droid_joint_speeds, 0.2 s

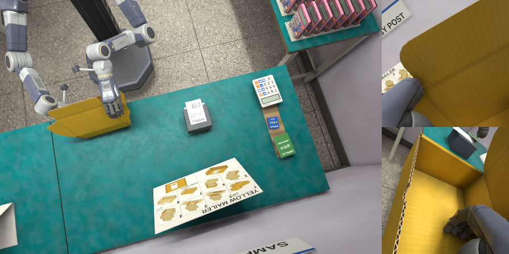R joints 18 64 -53 53 74 -70 -46, 627 -61 806, 4 4 -100, 41 91 5, 68, tips 15 5 125, 19 85 125, 4 90 125, -13 90 122, -28 91 108. L joints 12 59 -42 86 10 -78 38, 652 73 963, 38 -8 -92, -93 -1 -38, 69, tips 15 -4 124, 21 -87 125, 4 -89 125, -13 -90 122, -27 -92 108. Torso joints 465. Base. Camera 1005 337 1937, -19 4 -98, 25 97 0

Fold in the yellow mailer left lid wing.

[0.00, 0.00, 0.00, 0.00, 0.00, 0.00, 0.00, 0.24, 0.000, 0.000, 0.000, 0.005, 0.008, 0.001, 0.000, 0.000, 0.000, 0.000, 0.000, 0.000, 0.000, 0.000, 0.000, 0.02, -0.01, 0.01, 0.06, 0.05, -0.05, -0.04, 0.29, 0.000, 0.000, 0.000, 0.000, 0.000, 0.000, 0.000, 0.000, 0.000, 0.000, 0.000, 0.000, 0.000, 0.000, 0.000, 0.000, 0.000, 0.000, 0.00]
